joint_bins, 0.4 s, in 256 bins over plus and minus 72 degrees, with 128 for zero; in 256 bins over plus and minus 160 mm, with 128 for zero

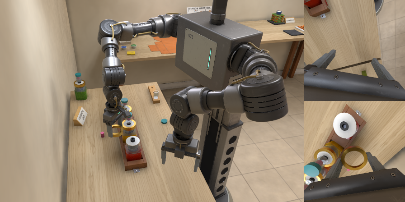R joints 95 4 -119 86 -61 7 -131, 532 -62 1023, 1 0 -100, 84 55 1, 72. L joints 111 44 -126 125 -64 1 -151, 430 311 1093, 0 0 -100, -68 73 0, 110. Torso joints 907. Base. Camera 858 825 1832, -42 -71 -57, -87 50 1

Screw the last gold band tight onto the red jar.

131 116 131 135 127 128 124 147 128 128 128 128 128 128 128 255 128 128 128 128
